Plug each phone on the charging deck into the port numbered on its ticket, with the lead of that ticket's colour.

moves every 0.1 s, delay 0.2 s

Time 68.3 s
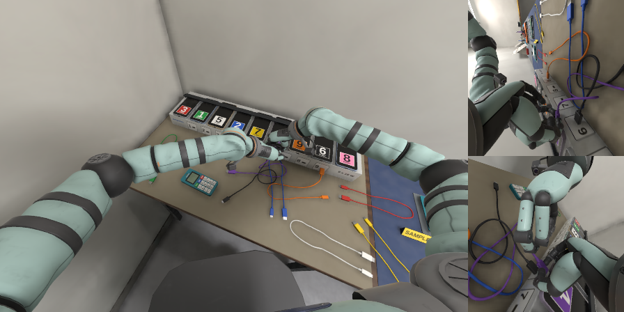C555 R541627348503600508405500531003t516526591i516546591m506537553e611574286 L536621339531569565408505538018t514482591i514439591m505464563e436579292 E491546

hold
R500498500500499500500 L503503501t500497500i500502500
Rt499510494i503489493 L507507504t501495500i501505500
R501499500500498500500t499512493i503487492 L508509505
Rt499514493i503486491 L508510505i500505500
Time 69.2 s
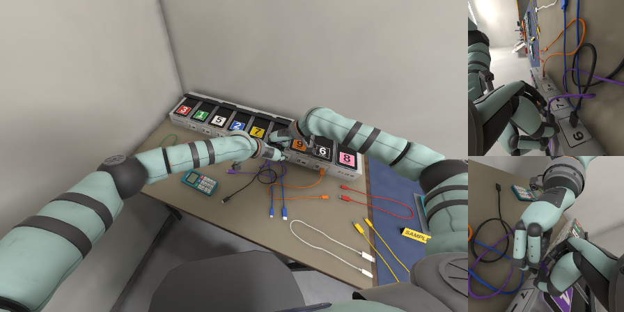C555 R541627348502600508404500529003t516526591i516546592m506537553e611574286 L540626343531569565408505538009t515477591i515446591m505464563e442580291 E491546

Lt500497500i500504500
Lt500497500i500503500
L499498499t500497500
Lt500497500
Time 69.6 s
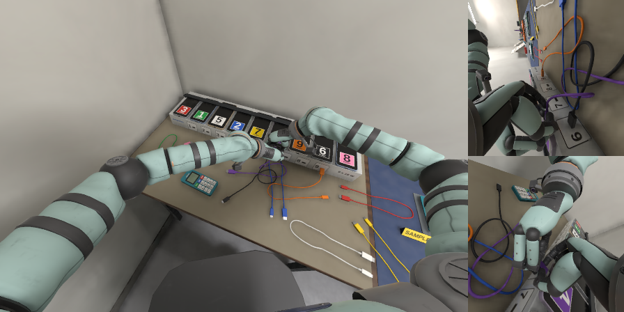C555 R541627348502600508404500528003t516525591i516545592m506537553e611574286 L541627343531569565408505538003t515474590i515452592m505464563e444581291 E491546

Lt500496500
Lt500500499i500502499
Lt500496497i501506497m500500498
L500498500t500500499i500501500m499500500
L501498502t500495498i501505497m500500499
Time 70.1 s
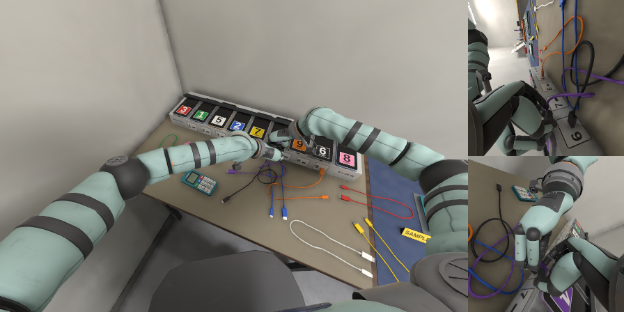C555 R541627348502600508404500528003t516525591i516545592m506537553e611574286 L540627343531569565408505538000t515470590i515453591m505464562e443581291 E491546

L501498504t501491496i502508495m500500497
R501499501 L500499506t501490496i502509495m500500497
R501499503 L500499508
R502499504500501499500 L501499508501499500500m500500497
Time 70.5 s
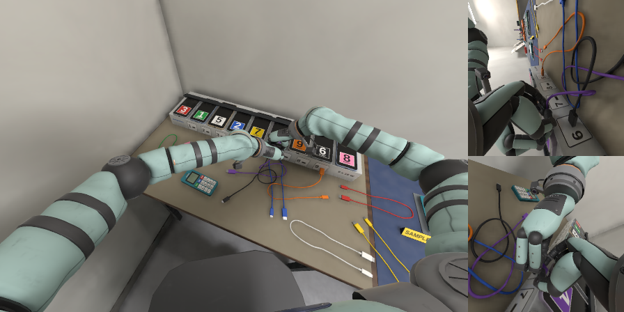C555 R541627348502600508404500528003t516526591i516546592m506537553e611574286 L541627344531569565408505538000t516469589i518454591m505464560e445580291 E491546

R502500504 L501499509
R502499503500501500500 L501498508
L501498508i500510495m500500497
Lt500491496i500511494
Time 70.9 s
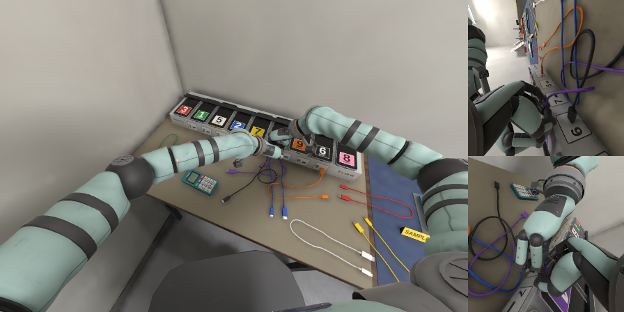C555 R542627350503600508404501530003t515526591i516546592m506537553e611574288 L542627347530569566408505538000t516467588i518453591m505464557e447580292 E491546

Lt500490496
R502500503 Lm500499498
R502500502
R501500500 Li502511495
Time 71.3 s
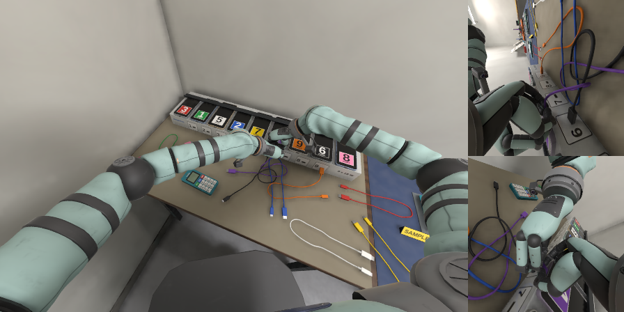C554 R542627350503600508405500530003t515526591i516546592m506537553e611574288 L542628347531569566408505538000t516467588i516454589m505464554e447581292 E491546

R500500499 Lm500499499
L500497506
R500500499 L500497504499499500500
L500497504
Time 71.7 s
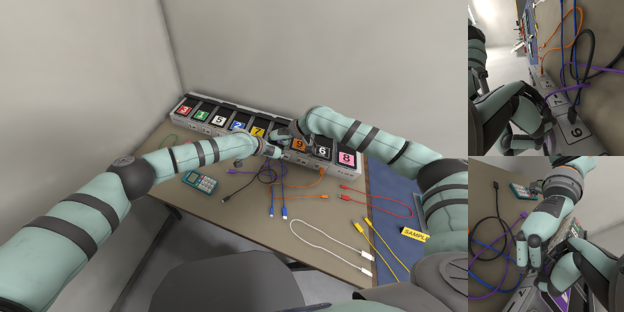C555 R542627350503600508405500530003t515526591i516546592m506537553e611574288 L542628347531569566408505538000t516467588i516454589m505462553e447581292 E491546

hold
hold
L499498502t500492497i501508497m500500501
L499498501t499501501i500499500m500502503
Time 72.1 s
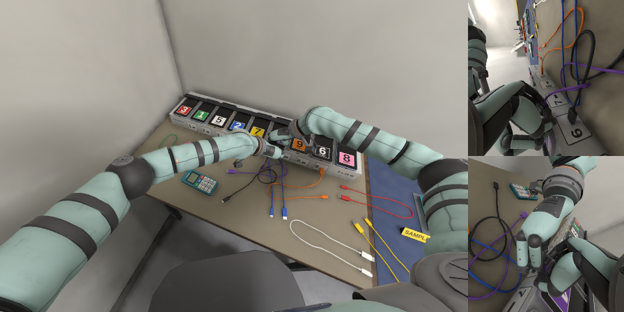C555 R542627349503600508405500530003t515526591i516546592m506537553e611574287 L542628346531569565408505538000t516467588i516455589m505462552e447580292 E491546

L500498500500500500500t498511502i498488501m500501505
R500499499 L500498499t498515502i498485502m500499507
R499498499 L499496497t498516502i498484502m500499506
R499497499 L497492493t498511501i499491501m500500505
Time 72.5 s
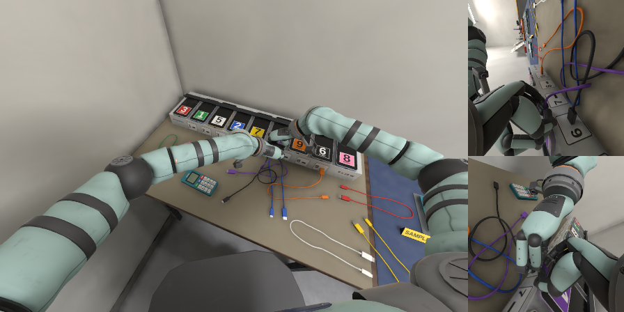C555 R542627349503600508405500530003t515526591i516546592m506537553e611574287 L541628345531569565408505538001t516470589i515450590m505463556e446580291 E491546

L493487488t499504500i499497500m500501503
L489484485t499500500i500501500
L488485486t500499500
R499497498 L489488489t500499500
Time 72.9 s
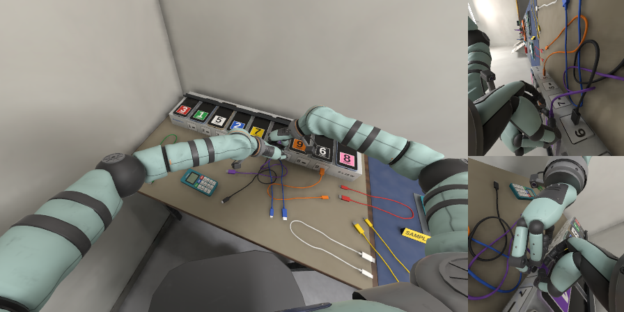C555 R541627348503600508405500530003t515526591i516546592m506537553e611574286 L539624342531569566408505538020t514483590i514438592m505463562e442579291 E491546

L494493494
L498496497
hold
hold
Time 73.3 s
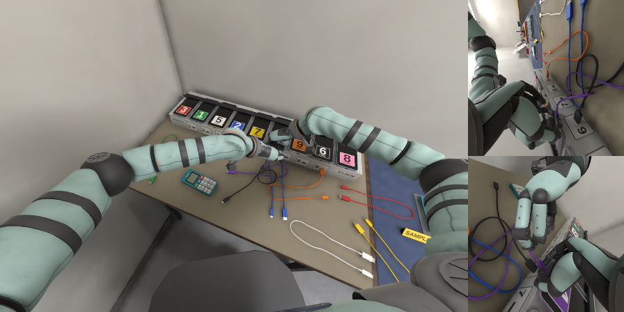C555 R541627348503600508405500530003t515526591i516545593m506537553e611574286 L536621339531569565408505538019t513483590i514439592m505463562e436578291 E491546

Rt499511495i502488492 L498496496t500498500i500503500
Rt500504499i501496498 L497494494t500499500i500502500
Rt500499500i500501500 L495490489t501494499i501506498m500500499
R499498499 L492487484t501497500i500502500m500500501
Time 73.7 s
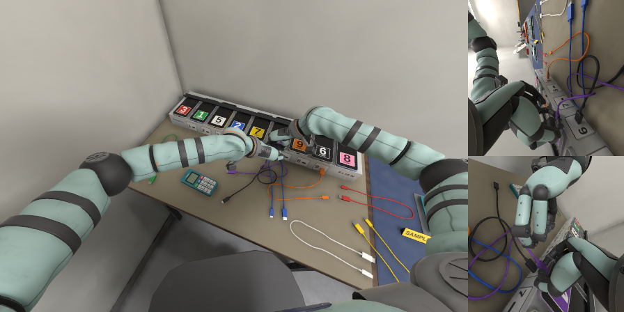C555 R541627348503600508405500530003t515526591i516545593m506537553e611574286 L536620338531569565408505538017t513482590i514441592m505463562e435578291 E491546

Rt500498500i499502500 L486485476t501496499i501505499m500500499
Rt500497500i500502500 L481484469t500501501i500499501m500500501
R499496499t499494500i499507499m500500501 L479485466t500499499i500502499m500500499
R499494499t499493500i499511499m500499505 L479487468t500501501i500498501m500500501
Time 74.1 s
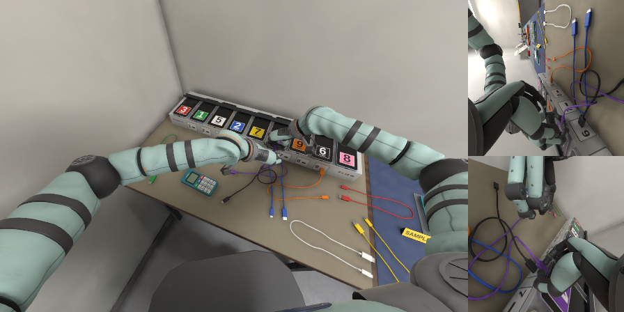C555 R541627348503600508405500530006t515524591i516547593m506537553e611574286 L531615330531569566408505538011t514478590i515445591m505463562e429579290 E491546

R499491497t499497499m500498506 L483490475
R498487494t500501499i499505499m500499506 L489494483i500498501
R495483487t500503499m500500505 L494497491
R492480480 L498498496
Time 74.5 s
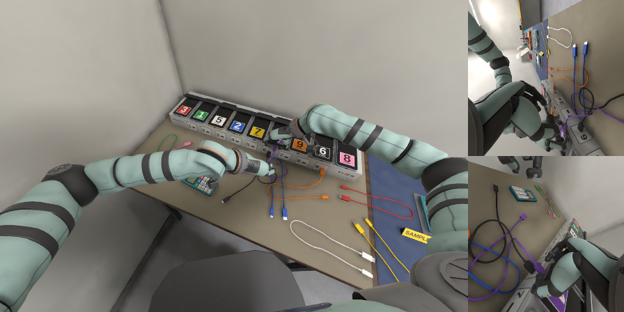C555 R541625348503600508405500530016t514518591i515557592m506536558e611573286 L523610319531569566408505538012t514478591i515443592m505463562e418582287 E491546

R490481476
R490483475
R491487480
R493492486m500500501
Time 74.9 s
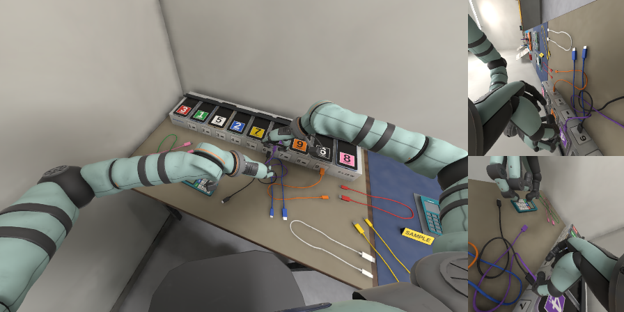C555 R538617339503600508405500530014t514520590i514558591m506536562e615568284 L523610317531569565408505538013t514478591i515443592m505463563e417582286 E491546

R497496492
R499498497
R499498499
hold
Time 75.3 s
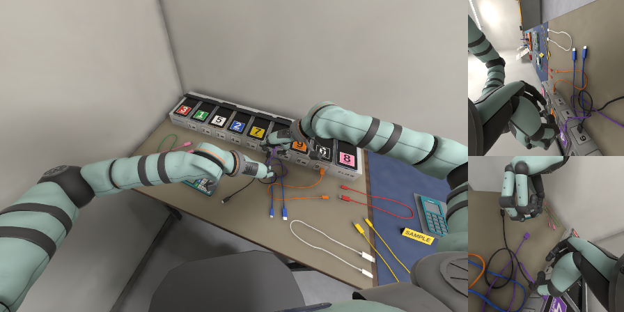C555 R536615334503600508405500530014t514521590i514558591m506536562e616566283 L523610317531569565408505538013t514478591i515443592m505463563e417582286 E491546

Le501503499
Le505520490
Le511538480
Le518546473
Le524546470
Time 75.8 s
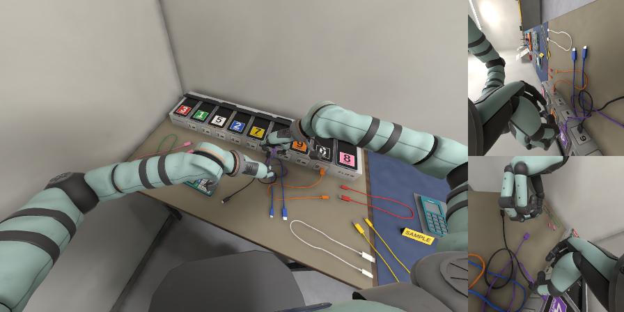C555 R536614334503600508405500530014t514521590i514558591m506536562e616566283 L523610317531569565408505538013t514478591i515443592m505463563e418586284 E491546

L500498499e530542467
Le536538465
Le536530468
L499499499e522516482
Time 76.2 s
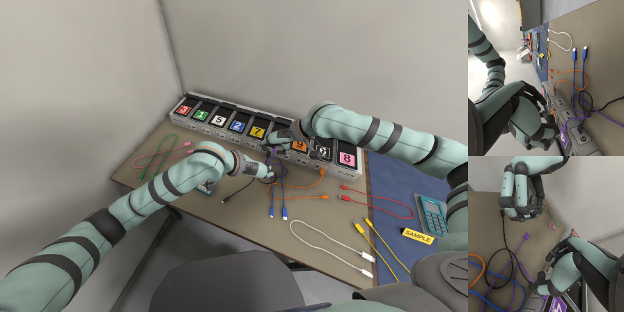C555 R536614334503600508405500530014t514521590i514558591m506536562e616566283 L523610318531569565408505538013t514478591i515443592m505463563e427605271 E491546

Le508505495
hold
L499498499500500500500
L499498498
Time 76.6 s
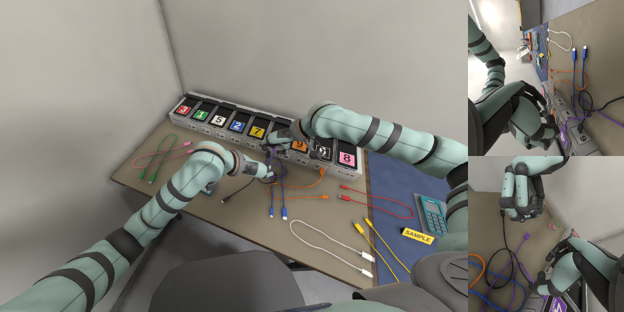C555 R536614334503600508405500530014t514521590i514558591m506536562e616566284 L522610318531569565408505538013t514478591i515443592m505463563e437613263 E491546

R498498498500498500500 L496498498500499500500e494497503
R495499498500494500500 L490496499499497501500e486493507
R489499499500487500500 L480493501497494501500e475488512
R484500499501479500500 L469490502495491501500e468486512
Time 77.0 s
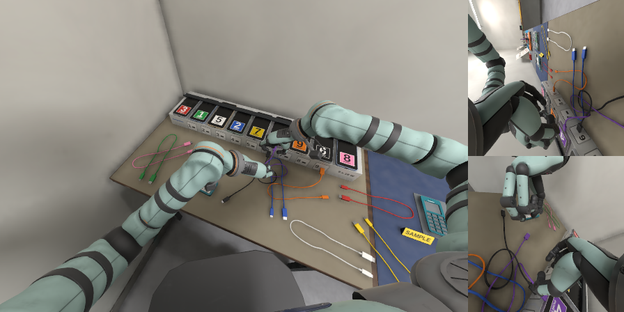C555 R535614334502600508404500528014t514521590i514558591m506536562e616566284 L521609317530570565407505537013t514478591i515443592m505463563e436613263 E491546

R479500498501473500500 L460488502494489502500
R476500497500468500500 L453486503493486503500
R475501497500466500500 L450485503493485503500
R474501497501465500500 L449484503492485502500
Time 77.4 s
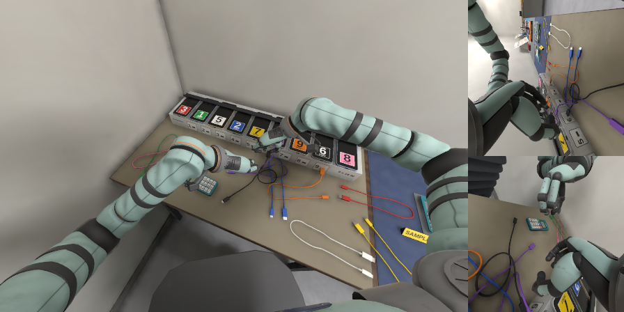C555 R528615334500600509400500494014t514521590i514558591m506536562e610569289 L507605319518575563403505523013t514478591i515443592m505463563e423608267 E491546

R474500497501465500500 L448484504492485501500e470486497
R475501497501465500500 L448485504492485502500e470485496
R475501497501465500500 L448485504492485502500e468482496
R474500498501465500500 L448485504492484501500e467479494
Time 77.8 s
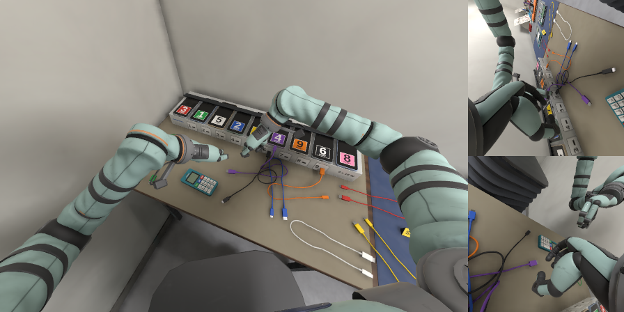C555 R517616333495600508418500443014t514521590i514558591m506536562e596573299 L484600320502583556400503500013t514478591i515443592m505463563e410602266 E491546

R475501498500465500500 L452485504492485500500e471480493
R476502497500466500500 L458487503493488500500
R479504497501470500500 L468490502495491500500
R483508498501476500500 L479493501497494500500
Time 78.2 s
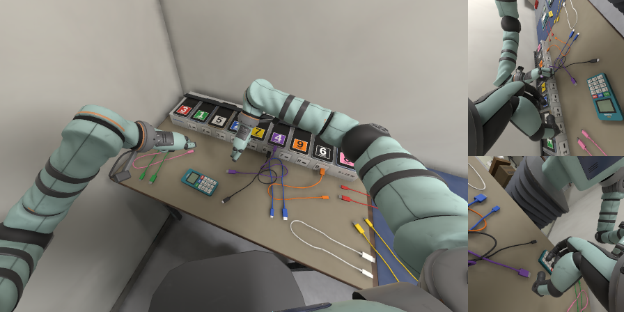C555 R506618333491600503458499409014t514521590i514558591m506536562e576572308 L462594322491589545403501477013t514478591i515443592m505463563e396594263 E491546

R489514498501483500500 L490495500498496500500
R494519498501490500500 L497497500
R498521499500496500500
R500520499500499500500
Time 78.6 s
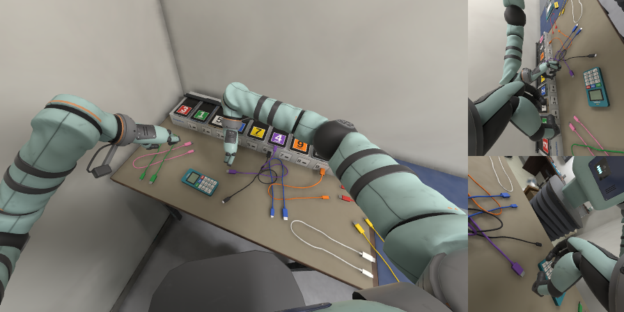C555 R499623332490599501490500400014t514521590i514558591m506536562e560572311 L454592323487591540405500469013t514478591i515443592m505463563e390589261 E491546

R501516499
R501510499
R501504499
hold
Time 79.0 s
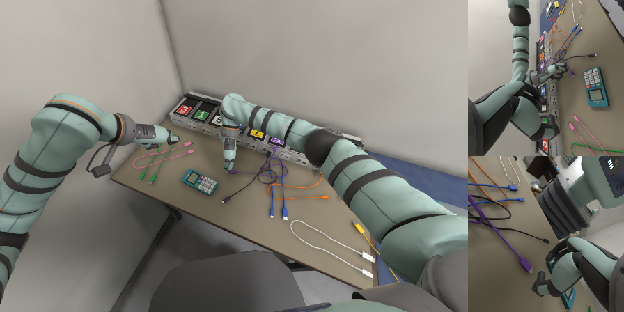C555 R499632332490600500492499400014t514521590i514558591m506536562e555576309 L454592323487591540405500469013t514478591i515443592m505463563e390589261 E491546

R501499499
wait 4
R502498499 L502498499
hold
hold
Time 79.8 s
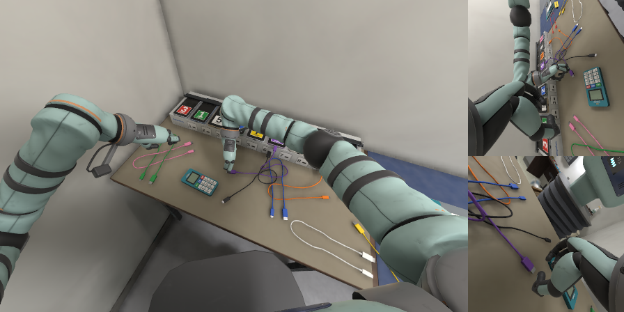C555 R499632333490599501492500400014t514521590i514558591m506536562e555577309 L454592323487591540405500469013t514478591i515443592m505463563e390589261 E491546

R501499498
R503502497t500502500i500499500
R505506497500501501500t501505499i501496499m500500498
R506511495500503501500t500501500i500500501m500501500
R507515494500503500500
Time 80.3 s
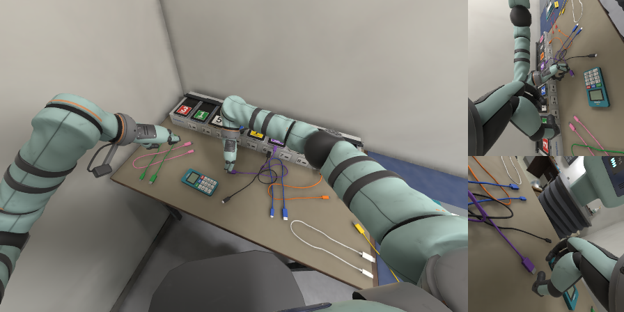C555 R499633332490600501492500400013t514521590i514558591m506536562e556578308 L454592323487591540405500469013t514478591i515443592m505463563e390589261 E491546

R507514495
R504511497501501500500i500501500
R502510498
R501508499
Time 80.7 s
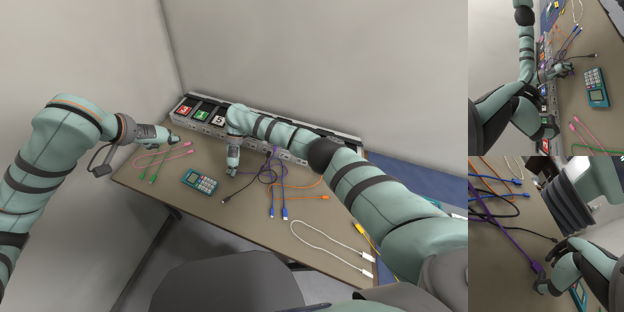C555 R502639331490599501489500401012t514522590i514557592m506537562e558582306 L454592323487591540405500469013t514478591i515443592m505463563e390589261 E491546

R501505499
R501503499
R501502499500500500500
hold
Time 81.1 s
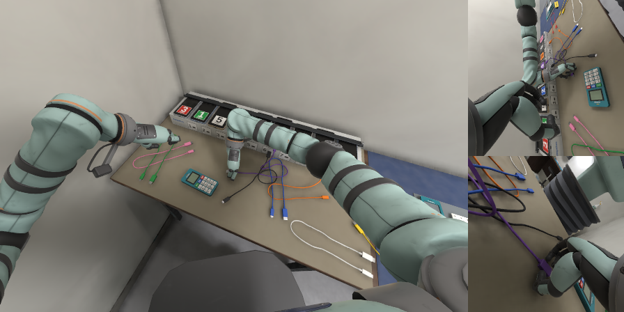C555 R502643330489599501488500401013t514522590i514557591m506537562e558584305 L454592323487591540405500469013t514478591i515443592m505463563e390589261 E491546

hold
Rt501505500i500496501 L501499500t499504500i499497500
hold
hold
Ri500496501 Lt500501500
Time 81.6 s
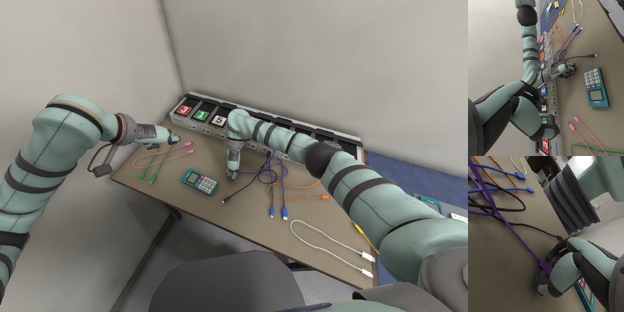C555 R502643331489599501488500401012t514522590i515557591m506537562e558584306 L454592323487591540405500469014t514479591i514442592m505463563e390589262 E491546

Ri500496501
Rt500501500
Rt500502500i501496501
hold
Rt500498500i500500501
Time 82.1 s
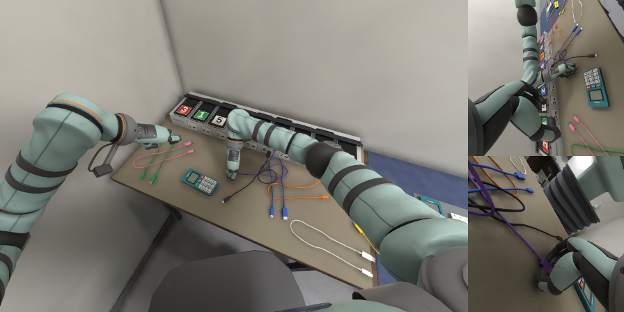C555 R502643331489599501488500401006t515527590i515554591m506537562e558584306 L454592324487591540405500469018t514482591i514440592m505463563e390589262 E491546

Rt500501499i500497499m500499499
Rt500504498i500495498m500500497
Rt500506497i501492497
Rm500500497
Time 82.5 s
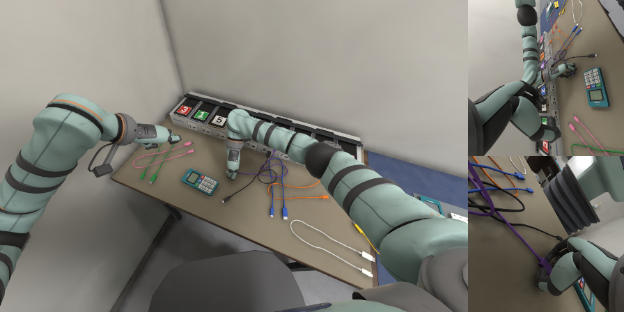C555 R502643331489599501488500401006t515527590i515554591m506537562e558584306 L454592324487591540405500469018t514482591i514440592m505463563e390589262 E491546

R501499499m500500497
R502495499
R502490499t501506497i501494498m500500497
R501482499i501494498
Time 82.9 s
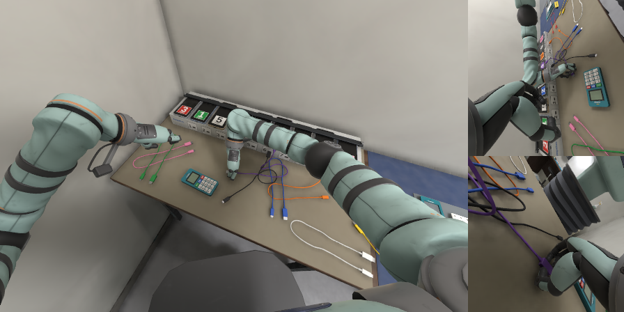C555 R502643330490599501488500401005t515527590i515553590m506537559e558584306 L454592323487591540405500469018t514482591i514440592m505463563e390589262 E491546

R500473499
R500467500500501500500t501507498m500500498
R501464500500503500500
R501467501500508500500
